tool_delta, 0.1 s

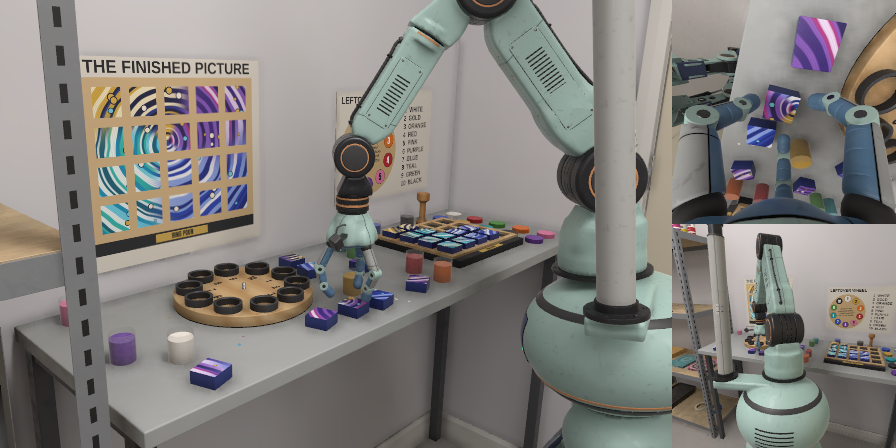R 37 398 1053, 1 100 0, -65 1 76, 62, tips 0 -39 146, 34 19 146, -34 19 146. Base. Camera 1297, 1 25 97, 100 -2 0

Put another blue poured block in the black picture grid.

R501499520500500500488t500508500i493496500m508496500 B500500500
